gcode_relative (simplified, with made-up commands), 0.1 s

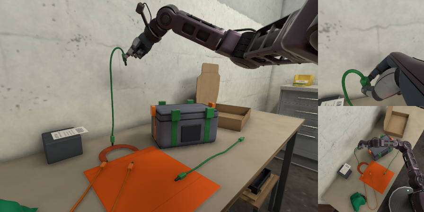R 451 -572 359, 67 18 -72, 29 -96 4, 4, tips 13 28 104, 13 49 106, 6 38 53, -9 35 47, -18 35 43. Base. Camera 281 26 314, 7 -97 -22, -100 -8 1

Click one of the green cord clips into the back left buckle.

G91 G1 X-4.7 Y3.8 Z-9.6 A1.0 B-1.0 C-0.2 S0.0
